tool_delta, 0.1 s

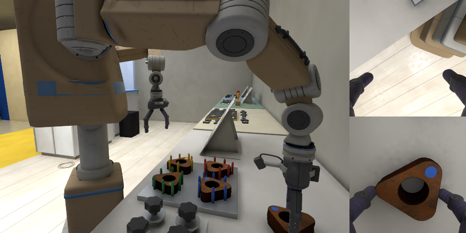R 266 309 408, 0 100 0, 45 0 89, 88, tips 0 -53 147, 0 51 147. L -87 217 938, 0 100 0, -75 0 -67, 102, tips 0 60 146, 0 -59 147. Base. Camera 352, 0 17 99, 100 0 0

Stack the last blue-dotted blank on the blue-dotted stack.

R502501495500500501484t500519499i500472497 L500500500t500500500i500499500 B500500500
